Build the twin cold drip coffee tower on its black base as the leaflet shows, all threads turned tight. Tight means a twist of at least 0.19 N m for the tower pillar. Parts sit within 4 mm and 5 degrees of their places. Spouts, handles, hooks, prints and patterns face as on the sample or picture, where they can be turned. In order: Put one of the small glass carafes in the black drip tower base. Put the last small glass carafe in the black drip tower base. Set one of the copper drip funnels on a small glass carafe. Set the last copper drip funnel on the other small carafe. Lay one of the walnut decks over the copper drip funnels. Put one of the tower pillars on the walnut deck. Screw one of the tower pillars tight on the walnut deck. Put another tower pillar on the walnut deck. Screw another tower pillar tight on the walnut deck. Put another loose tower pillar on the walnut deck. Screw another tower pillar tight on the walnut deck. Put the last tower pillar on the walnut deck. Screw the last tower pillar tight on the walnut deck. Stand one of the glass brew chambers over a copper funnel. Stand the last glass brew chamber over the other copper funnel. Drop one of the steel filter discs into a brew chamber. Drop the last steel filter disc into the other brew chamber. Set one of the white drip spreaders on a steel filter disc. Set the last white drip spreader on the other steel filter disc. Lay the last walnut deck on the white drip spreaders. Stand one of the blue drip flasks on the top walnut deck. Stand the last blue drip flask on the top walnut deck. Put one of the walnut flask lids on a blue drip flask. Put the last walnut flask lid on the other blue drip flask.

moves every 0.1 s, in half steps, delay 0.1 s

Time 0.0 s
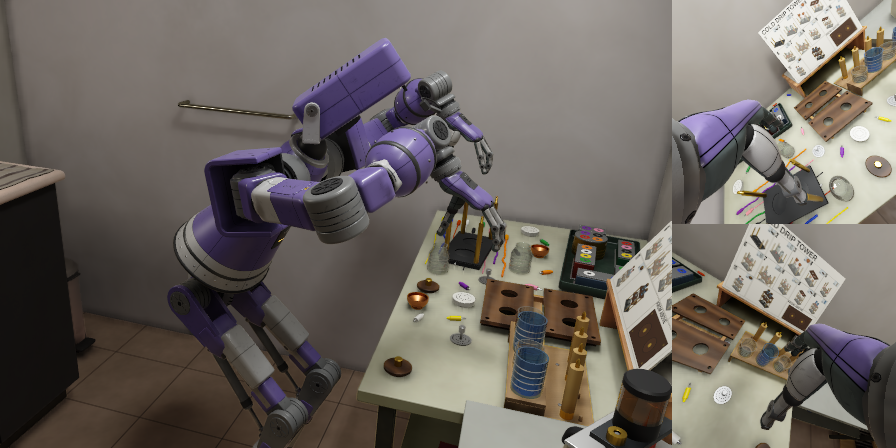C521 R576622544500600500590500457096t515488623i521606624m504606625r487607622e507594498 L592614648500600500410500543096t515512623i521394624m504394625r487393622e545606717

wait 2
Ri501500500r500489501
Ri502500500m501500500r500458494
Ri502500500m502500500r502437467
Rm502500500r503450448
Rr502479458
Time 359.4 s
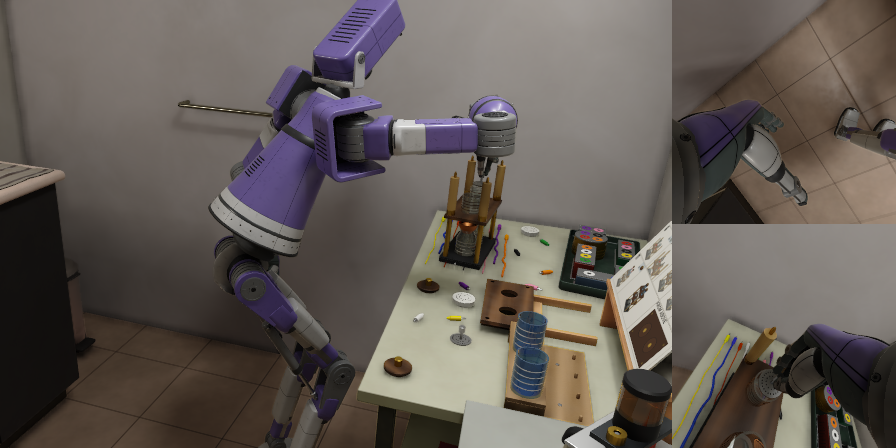C521 R618630693501600501551499586005t515534624i525553625m506554625r489543556e596580597 L453760733475560424492420440096t515512623i521394624m504394625r487393622e439652716

R500514500e501502502
R500522500
R500528500
R500532500
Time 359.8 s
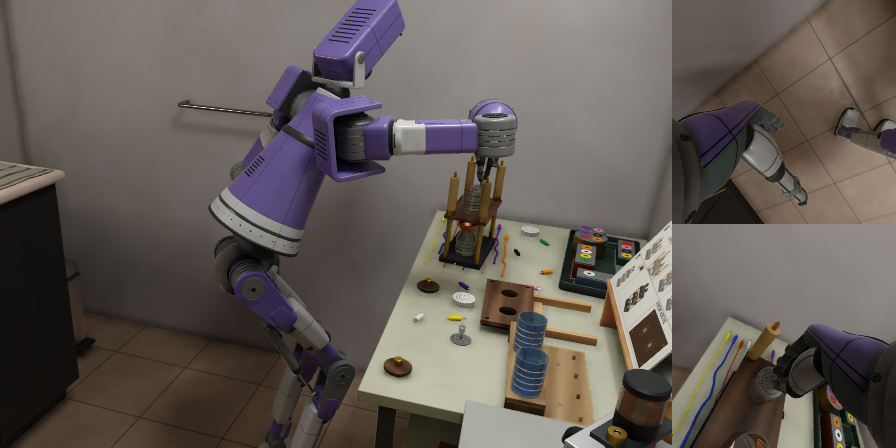C521 R618634693501600501551499586005t515534624i525553625m506554625r489543556e596581597 L453760733475560424492420440096t515512623i521394624m504394625r487393622e439652716

R500532500
R500528500
R500520500
R500510500
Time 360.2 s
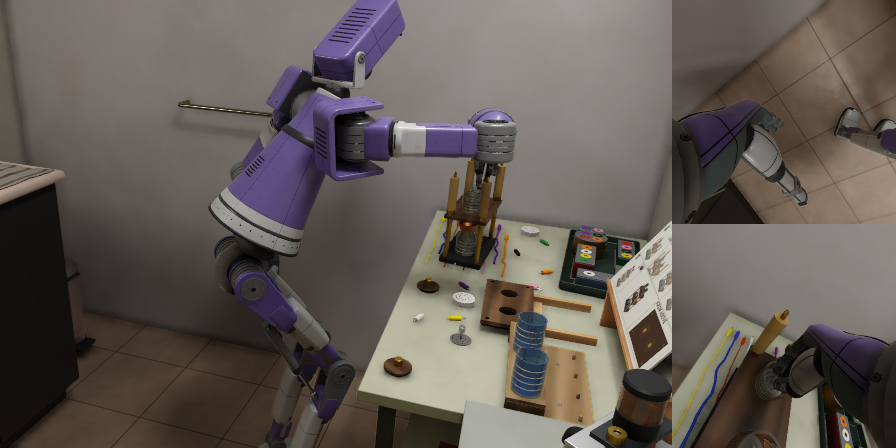C521 R618640693501600501551499586005t515534624i525553625m506554625r489543556e597584597 L453760733475560424492420440096t515512623i521394624m504394625r487393622e439652716

hold
hold
R500498500t502509498i498495498m500496498
R500496500t501503499i499498499m500499499
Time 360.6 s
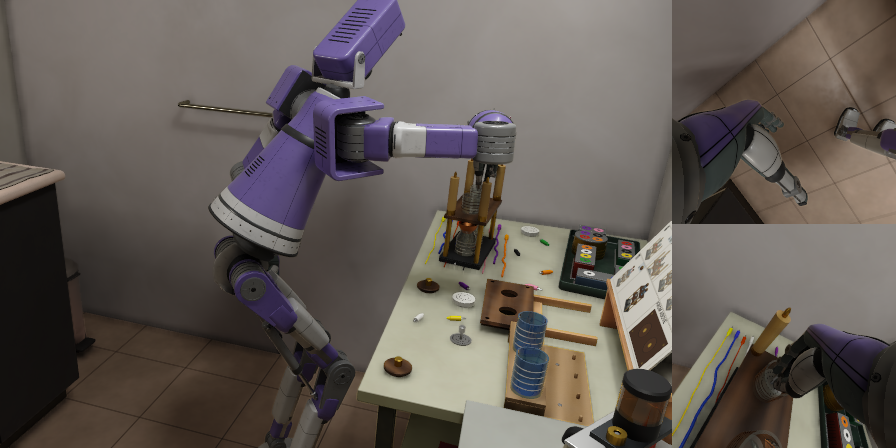C521 R618641693501600501551499586005t515534624i525553625m506554625r489543556e597585597 L453760733475560424492420440096t515512623i521394624m504394625r487393622e439652716

R500490500t500499500i500501500m500501500
R500484500i500501500
R500478500t500498500i500502500m500502500
R501472498500498500500t500498500i500502500m500503500
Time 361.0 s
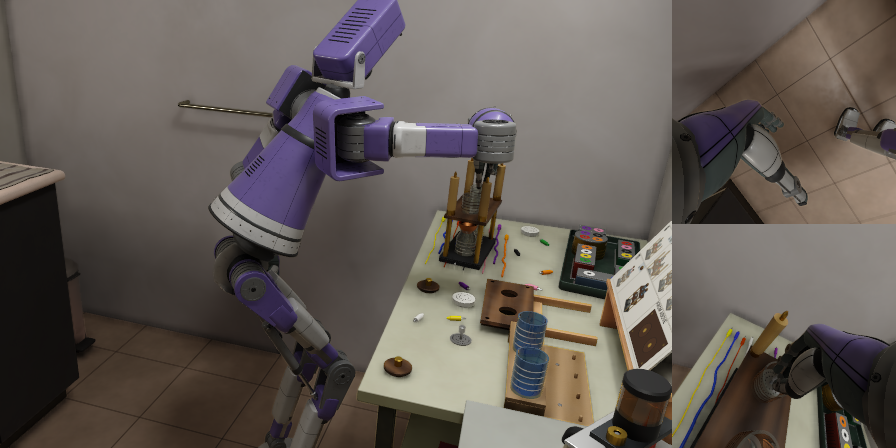C521 R618638693501600501551499586008t516532625i525554626m507556625r489543556e597584597 L453760733475560424492420440096t515512623i521394624m504394625r487393622e439652716

R505458486498496501500t500493500i500511500m500509500r500498504
R511448470498494501500t499488500i500516500m500514500r501497506e492474469
R523464438500488500500i499515500m500513500r501498507e487488443
R532498411500482500500t500495500r500500506e479506423 Le501502498
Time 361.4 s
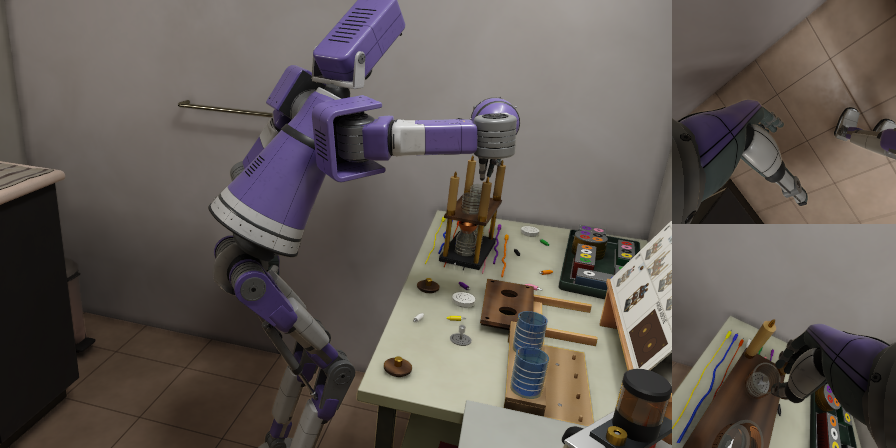C521 R619629689501600500548499588029t515523625i525567626m507567625r490540561e596581594 L453760733475560424492420440096t515512623i521394624m504394625r487393622e439652716

R538524395501480502500t500499500r500500504
R538532395500478500500
R532546396498478501500
R527540393500478500500
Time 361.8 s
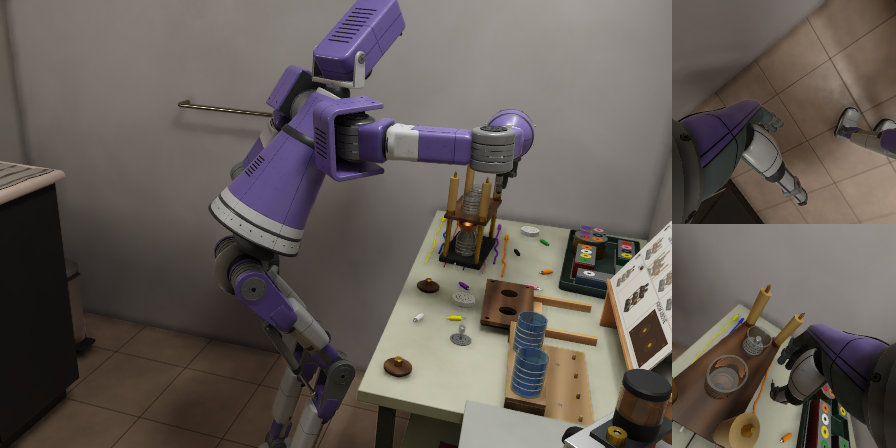C521 R626633670501600501536499593037t515521625i524573626m507572625r490540565e591584578 L453760733475559424492420440096t515512623i521394624m504394625r487393622e439653716

R518540391500480500500
R514542389498480501500e461516440
R505544389498478501500
R498542391500478500500
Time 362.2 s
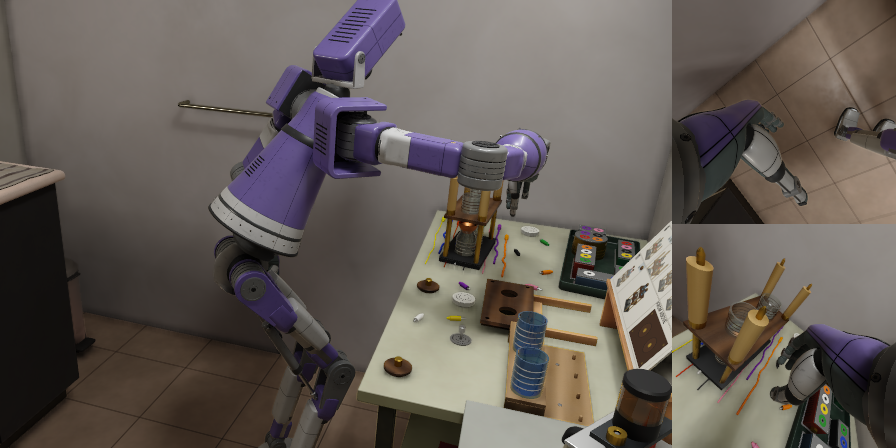C521 R630643645501600500520499598037t515521625i524573626m507572625r490540566e583590564 L453760733475560424492420440096t515512623i521394624m504394625r487393622e439653716

R488540393500480500500
R479538390498480501500
R471536394498480501500
R464536396498480501500
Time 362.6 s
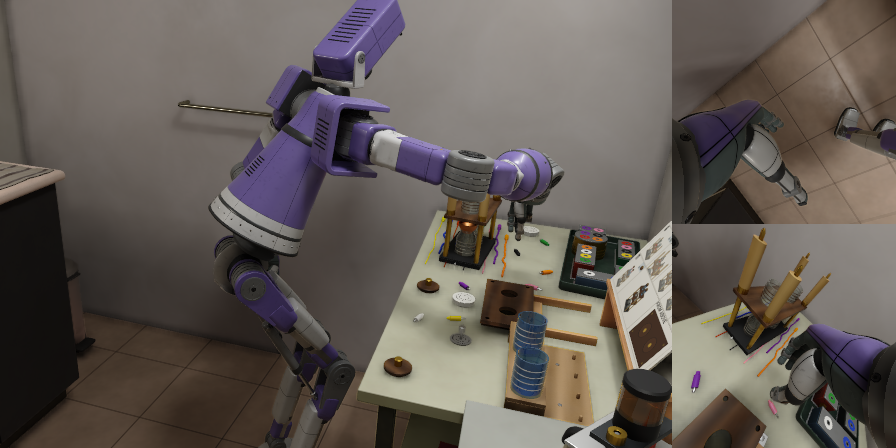C521 R627651623501600501506499600037t515521625i524573626m507572625r490540566e574592553 L453760733475560424492420440096t515512623i521394624m504394625r487393622e439652716

R456534400498482501500
R448534400500482500500
R441532404501484502500
R437532405499484502500
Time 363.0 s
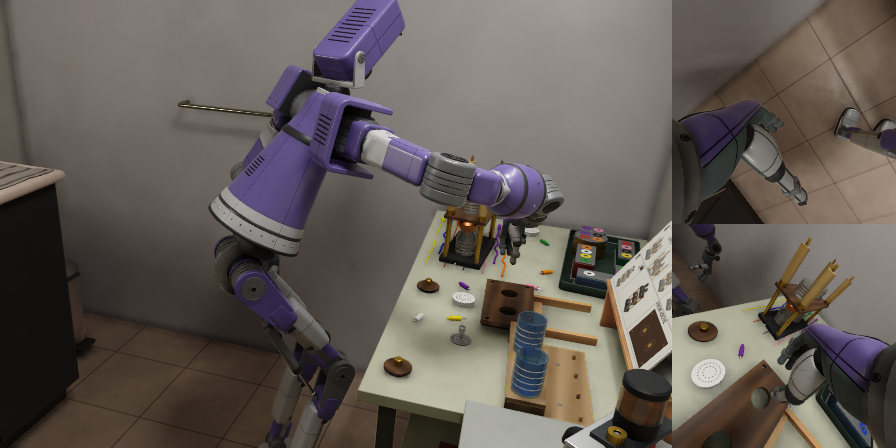C521 R619657604501600500494500600037t515521625i524573626m507572625r490540566e562592544 L453760733475560424492420440096t515512623i521394624m504394625r487393622e439652716

R436530409498484501500
R432530409498484501500e440488471
R432528411501486502500e441492474
R434528410500486500500e442492478
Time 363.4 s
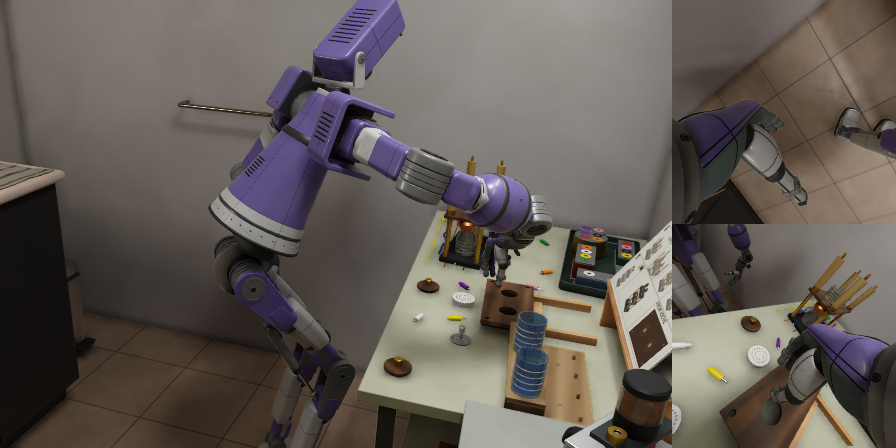C521 R603665583500600500482500598037t515521625i524573626m507572625r490540566e549589537 L453760733475559424492420440096t515512623i521394624m504394625r487393622e439653716

R434528410500484500500
R435530412498484501500
R441528421499486502500
R451520434499490502500
